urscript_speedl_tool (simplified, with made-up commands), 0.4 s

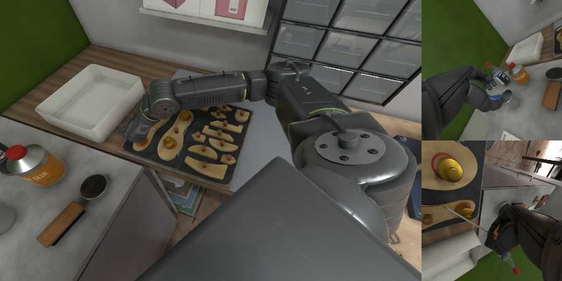R -247 466 359, -73 45 52, -18 61 -77, 0, tips 14 33 91, 16 44 92, 6 37 59, -8 34 53, -18 33 48. L -483 318 -23, -14 94 31, 40 34 -85, 30, tips 13 -18 105, 20 -61 106, 6 -61 106, -8 -34 55, -18 -33 50. Base. Head -40 56. Camera 600, 0 83 56, 100 0 0

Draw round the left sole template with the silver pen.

right: speedl(in_tool([-0.003, 0.074, 0.023, -0.05, 0.02, -0.01]), a=5)
right: rq_move(255)
right: set_thumb([0.000, 0.000, 0.000])
right: set_index([0.000, 0.000, 0.000])
right: set_middle([0.000, 0.000, 0.000])
right: set_ring([0.000, 0.000, 0.000])
right: set_little([0.000, 0.000, 0.000])
left: speedl(in_tool([-0.002, 0.000, 0.000, 0.00, 0.00, 0.00]), a=5)
left: rq_move(159)
left: set_thumb([0.000, 0.000, 0.000])
left: set_index([0.000, 0.000, 0.000])
left: set_middle([0.000, 0.000, 0.000])
left: set_ring([0.000, 0.000, 0.000])
left: set_little([0.000, 0.000, 0.000])
set_base([0.000, 0.000, 0.000])
set_head([0.00, 0.00])
